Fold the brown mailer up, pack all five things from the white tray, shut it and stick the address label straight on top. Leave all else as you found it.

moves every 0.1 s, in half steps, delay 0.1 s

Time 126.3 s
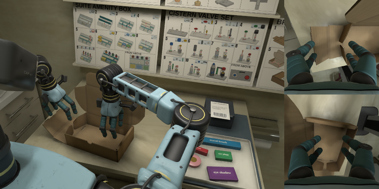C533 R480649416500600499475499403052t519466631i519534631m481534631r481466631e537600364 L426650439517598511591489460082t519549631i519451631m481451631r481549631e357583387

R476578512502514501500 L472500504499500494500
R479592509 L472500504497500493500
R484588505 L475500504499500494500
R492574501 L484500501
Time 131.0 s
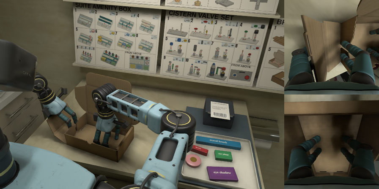C533 R475669419500600500462500408053t519465631i519534631m481533631r481464631e531608366 L431663437536593505585469458047t519531632i519468631m481468631r481531631e354591387

Rr500504500 L510500497499500494500
Rm500502500 L510500497497502493500
Rr500505500 L510500497499502492500m500501500
Rm500503501 L508500496499502492500
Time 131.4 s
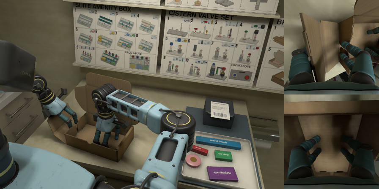C533 R475669419500600500462500408053t519465631i519534631m481533631r481463631e531608366 L432663436539592504584466458046t518531631i519468631m481468631r481531631e353592387

Rt500502501r500506500 L508498496t501496501i500505500m500500501r500495500
L508494496499502494500
Rm500503501r500506500 L507490497497502493500t501495500i500501500m500499500r500495500
R502520497500498500500 L506488499497502493500t500493498i500512497m500514497r500488497
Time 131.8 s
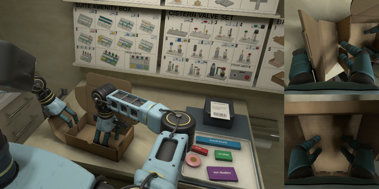C533 R475669419500600500462500408053t519465631i519534631m481533631r481466631e531608366 L433663436543590503582462457041t519528631i519471631m481469632r481528631e353593387

Rm500504501 L506486499497500493500t500482493i500530489m500532489r500471488
L506484499497502493500t500474487i500543477m500544477r500459476
Ri500502501r500501500 L505482496497502493500t500479489i500535479m500535479r500467479
Rm500504501r500499500 L504480498t500487496i500526486m500520490r500477488
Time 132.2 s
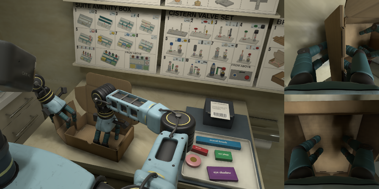C533 R475669419500600501462501408052t519466631i519535631m481533631r481469631e531608366 L434661435547588501580458457003t519509625i519489626m481493624r481507625e352594386

R502520494500500500500 L504472498500502497500t500494500i500523488m500518491
Ri500501501r500498500 L508470496502500501500r500477488
Rm500504501r500497500 L514470495504500505500i500521488m500517490r500479488
Rt499501500i500501501 L517474493506498509500t500497499i500517491m500512493r500483491
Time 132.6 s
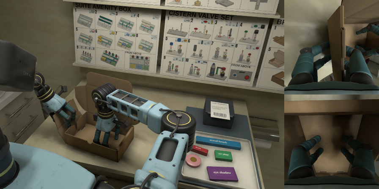C533 R475668419500600501462500408052t519466631i519535631m481534631r481469631e531608366 L435658435548588500579456458000t519505625i519491628m481494626r481508627e352594386

Rr500497501 L521472491506498512500t500500501i500511494m500508496r500489494
Rr500496501 L521474491505498511500t500503501i500507496m500504498r500493496
Rt500501499 L524480490504498508500t500504501i500503498m500501499r500497498
Rm500505502r500495501 L523490489503500507500t500505502i500499500m500498500r500500499
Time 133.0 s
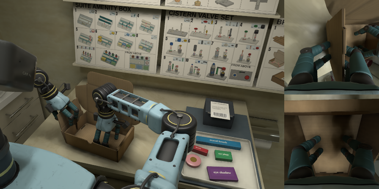C533 R475668419499600500462500408052t518466631i519534631m481533631r481468631e531608366 L438655434543590503583463458000t519507627i519491628m481493627r481508628e354590387

Rm500502501r500498501 L520496490504500505500i500501500
Rr500499500 L514504495t500499500i500506498m500505498r500495498
Rt500499500m500503500r500499500 L504506498t500497499i500509496m500508497r500494497
L496504502498500499500t500502500i500503498m500502499r500501500
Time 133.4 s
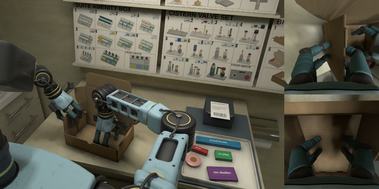C533 R475669418499600500462500408050t518467631i519533631m481534631r481466631e531608366 L441654432540592505584466457007t519511628i519488628m481489628r481507627e357588388

Rm500503500 L489500505497502498500t500510503i500493502m500492503r500511504
Rt500499501i500503501 L483498507498502496500t500514503i500487503m500487503r500516504
L476496510498502496500i500487503m500487503r500516504
Rt501499501 L476496510498502496500i500489502r500510502
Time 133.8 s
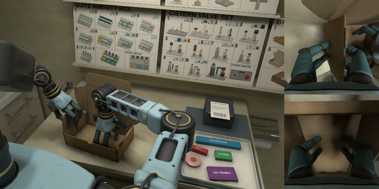C533 R475669418500600500462500408050t518467631i519533631m481534631r481466631e531608366 L439654433541591504583465457019t519518630i519484629m481484630r481515629e356589388

L475490511t500508501i500486501m500491501r500510501
Ri500504501 L469474515500500503500m500493500r500507500e488488489
Rt501498501 L460458518503498507500t500506500i500495500m500493500r500506500
L448450524501496508500m500495500
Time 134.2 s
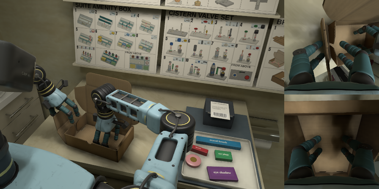C533 R475669418500600500462500407050t518467631i519534631m481534631r481466631e531608366 L434652435542591503582463457043t519528631i519469631m481472631r481528631e353589386

Rr500500501 L434456529497498508500t500501500i500503500m500499500r500501500
L419478537486502499500m500501500
Rt500497500 L405506545477504491500
Ri500504501m500502501r500501500 L403538545472504487500
